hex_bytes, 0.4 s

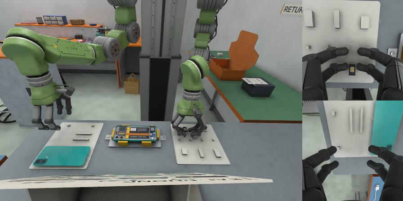R -323 357 384, 0 100 0, 0 0 -100, 64, tips 18 -40 142, 18 40 142, -18 40 142, -18 -40 142. L 153 424 386, 0 96 -28, -100 0 0, 15, tips 18 16 131, 18 -15 130, -18 -16 131, -18 16 130. Base. Camera 440, 2 57 82, 100 -3 0

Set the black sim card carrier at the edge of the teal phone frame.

8008008008008008007D18008008008008008008008008008008008008117FE7C6800800800DBE800800800800800800800800800800800800800800800
